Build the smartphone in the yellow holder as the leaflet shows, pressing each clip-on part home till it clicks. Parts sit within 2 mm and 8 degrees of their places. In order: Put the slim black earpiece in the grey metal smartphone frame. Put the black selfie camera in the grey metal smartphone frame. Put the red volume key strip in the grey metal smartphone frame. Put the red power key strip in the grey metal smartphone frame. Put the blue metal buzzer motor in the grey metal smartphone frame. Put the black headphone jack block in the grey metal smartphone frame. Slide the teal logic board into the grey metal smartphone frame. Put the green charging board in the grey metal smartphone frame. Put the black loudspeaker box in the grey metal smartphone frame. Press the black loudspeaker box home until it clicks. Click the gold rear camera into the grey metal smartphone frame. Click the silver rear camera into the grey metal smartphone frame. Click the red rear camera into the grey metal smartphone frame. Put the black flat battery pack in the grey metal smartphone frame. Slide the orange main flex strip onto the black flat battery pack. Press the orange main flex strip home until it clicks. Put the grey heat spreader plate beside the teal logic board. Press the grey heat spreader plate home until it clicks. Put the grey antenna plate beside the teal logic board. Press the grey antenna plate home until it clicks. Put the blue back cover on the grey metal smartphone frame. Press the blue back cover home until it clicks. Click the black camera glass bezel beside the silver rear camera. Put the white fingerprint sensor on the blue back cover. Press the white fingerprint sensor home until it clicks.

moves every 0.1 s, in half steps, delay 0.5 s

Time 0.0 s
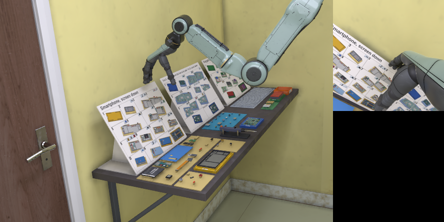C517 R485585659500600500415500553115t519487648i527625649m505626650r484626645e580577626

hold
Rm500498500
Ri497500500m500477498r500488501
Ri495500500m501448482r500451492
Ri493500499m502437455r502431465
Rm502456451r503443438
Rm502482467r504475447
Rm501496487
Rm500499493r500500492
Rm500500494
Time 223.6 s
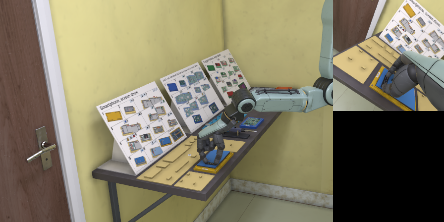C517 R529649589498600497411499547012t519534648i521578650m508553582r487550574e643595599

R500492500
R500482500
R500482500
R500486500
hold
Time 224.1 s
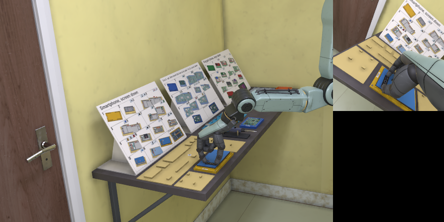C517 R529649589498600497412499547016t520532649i520581650m508552589r487548579e643595599

R500498500
hold
hold
Rt500499500i500502500
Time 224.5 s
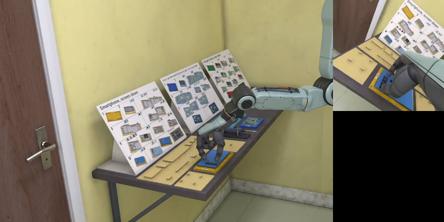C517 R529646589498600497411499547016t520532649i520581650m508552589r487548579e643595599

Rt499490502i499513502
Rt500474503i499528502
Rt500463500i499535499
Rt501467497i501529496
hold
Rt500492498i500506498
hold
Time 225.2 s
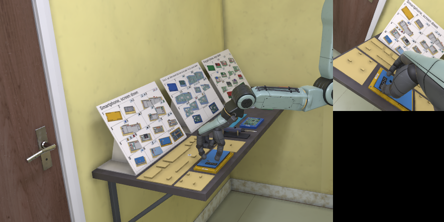C517 R529646589498600497412499547021t519529649i520585651m508553590r487548579e643595599

hold
R499500502500502500500i500497501
R495500510500510500500t500503501i500491502
R491500517502518499500t500507501i500488501
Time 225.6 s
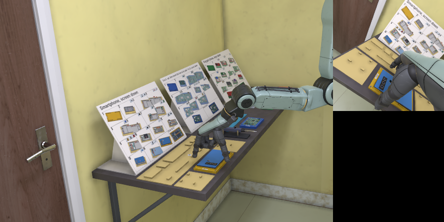C517 R529646589498600497412499547079t520490648i520623649m507553590r487548579e643595599

R487502525502526499500t500510501i500488500
R484504532500532500500t500510500i500490500
R481502535500534500500t500510500i500491500
R481502535501536498500t500510500i500490495
R481502533501536498500t500510500i501490489
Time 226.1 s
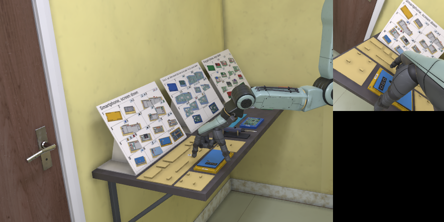C517 R528646591497600497414499551077t520489648i519618650m507553590r487548579e641595598

R483504532502534499500t500509495i502491484
R483504532502534499500t500510488i502491486
R483502534501534498500t501509484i501491492
R481502535501534498500t502508485i501491497
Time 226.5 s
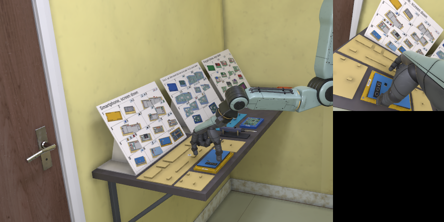C517 R525646597497600498427499568059t520501649i520605650m507553590r487548579e636594597

R481504533502534499500t501508491i501490500
R481506533502534499500t501509496i501490500
R483506532501534498500t501510499i501495500
R483506534501534498500i501495500
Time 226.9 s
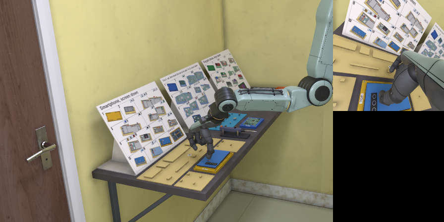C517 R521647604498600499447500585038t520515644i522590633m507553590r487548579e627593596

R481508535501534498500t500507500
R481510535500534500500t500507500
R482510530500534500500t500499499i500497499m500500499
R488512522502526499500t500497500i500499500m501500500
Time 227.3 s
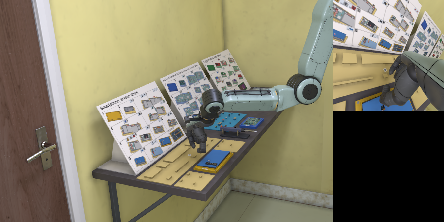C517 R517648612498600500472500596020t522526629i523578631m507553590r487548579e616590595

R492512515502516499500t500501500
R498508507i500501500m500500501
Rt500504500
Rt500501499i500498499m500500499
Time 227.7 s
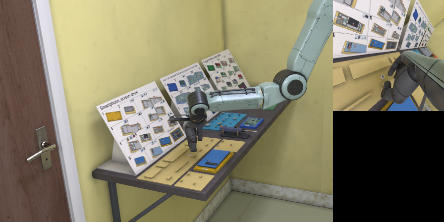C517 R513650619499600500498500600008t522536629i524574631m507553590r487548579e604584596

R500500500t500503498i500495498m500500496r500500497
R500502500t500501500i500501500m499500500r500500501
R500514500m500500502r500500501
R500524500
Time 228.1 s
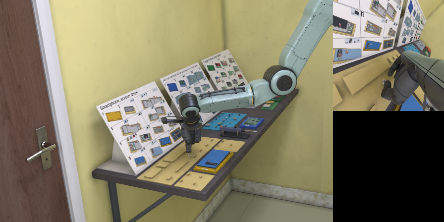C517 R511653623500600501512499599007t523537629i524573631m508552590r487548579e596581596

R500522500499500498500
R500516500
R500510500498500501500
R500508500
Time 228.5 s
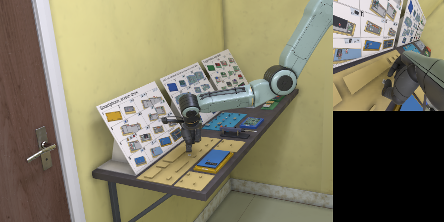C517 R511653623500600501511499599004t523539628i524572630m507552588r487548579e596580596

hold
R500504500
hold
hold
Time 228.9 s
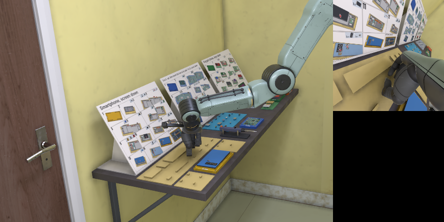C517 R511657623501600501511499599005t523539628i524574630m508552590r487548580e595580596

Rt500502500i500499500
Rt500505500i500496500
hold
R500500500i500496500
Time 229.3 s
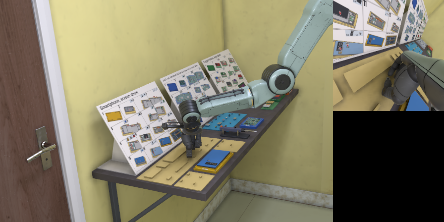C517 R511659623500600500511500599005t523539628i524574630m508552590r487548580e595579597

Rt500498500i500500501
Rt500501499i500498499m500500498r500500499
Rt500503498i501496498m500499496r500500496
hold
Rm500500496r500500496
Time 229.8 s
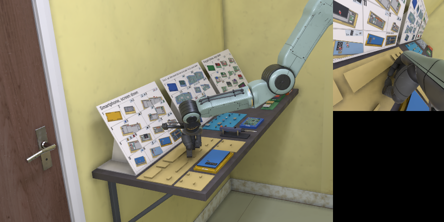C517 R511659623500600500511500599000t523543629i524571630m508552590r487548580e595580597

Rm500500496r500500497
Rm500500496r500500497
R500500500m500500496r500501497
R502490499500498500500
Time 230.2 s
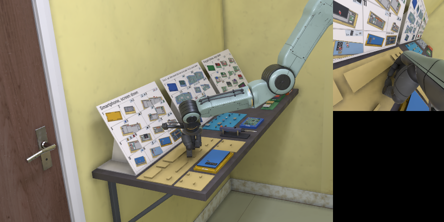C517 R511659623500600500511500599000t523542628i524571630m508552588r487548578e595580597

R503480495500494500500m500500497r500501497
R508476485500482500500
R516478476500470500500m500501498r500501498
R521482473500466500500
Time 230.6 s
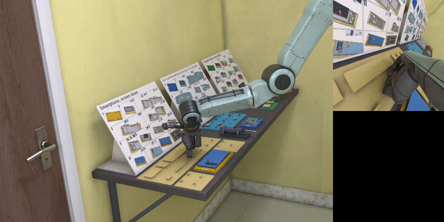C517 R511659623500600500511500599000t523542628i525570630m508552583r487548573e595580597

R522488470500464500500
R520492469500464500500
R521494471500464500500
R521496471500462500500
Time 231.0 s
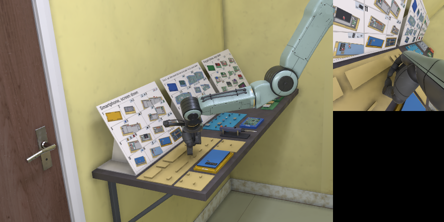C517 R512655621501600500505500600000t522542628i525570630m508552579r487550570e599582596

R521498471500462500500
R520498469498464501500
R521500471498466501500
R521500471500464500500
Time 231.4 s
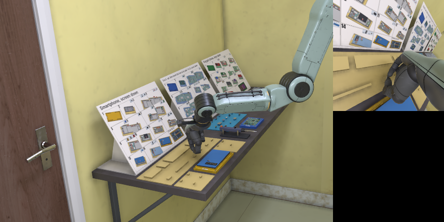C517 R516652615501600500478500598000t522542628i525570630m508553578r487551569e612588595

R520502469498464501500
R521504471498464501500
R519504471498464501500
R516508476498472501500
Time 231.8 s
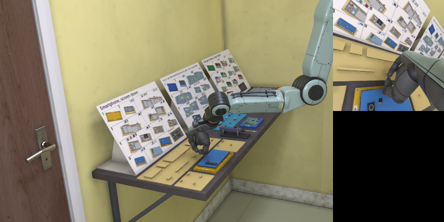C517 R521651608501600501451500587000t522542628i525570630m508553578r487551569e624592596

R512510484500480500500
R506506492500488500500
hold
R500500500498500501500
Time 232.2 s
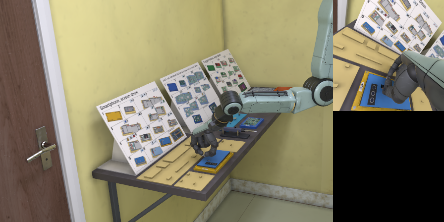C517 R525652602501600501429500571000t522542628i525570630m508553578r487551569e634594597

hold
hold
R498504501
R498508501
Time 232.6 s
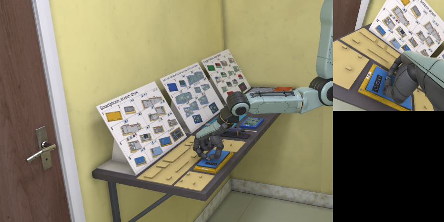C517 R528653598501600501418500558000t522542628i525570630m508553578r487551569e640595598

R500506500501502502500
R500504500
R500502500500500500500
hold
